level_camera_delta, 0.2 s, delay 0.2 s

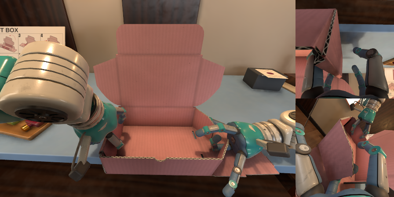R 132 262 210, -97 25 2, -2 -16 99, 126, tips 0 -99 105, 48 0 123, 0 99 106, 19 0 79. L -101 243 240, 2 85 52, -73 37 -58, 57, tips 0 35 123, 40 0 123, 0 -35 123, -36 0 123. Base. Head 2 31. Camera 1127, 0 52 85, 100 0 0

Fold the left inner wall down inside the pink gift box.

R499510498499499504500t500499499i500500500m500500499r493500506 L498499505521500500498t500500500i492500499m500502499r501500500 B500500500 E501499
